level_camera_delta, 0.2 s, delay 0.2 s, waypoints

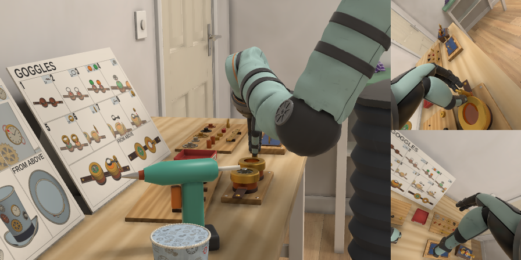R 129 -33 1239, 0 100 0, -81 0 58, 81, tips 13 -10 103, 18 89 104, 3 90 105. L 116 308 1167, 0 100 0, -9 0 -100, 15, tips 13 -25 104, 20 -54 105, 6 -53 105. Camera 374, -1 22 98, 100 3 0

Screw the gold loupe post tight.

R499500500500500500500 L501500500500500500495t500496500i500503500m500504500
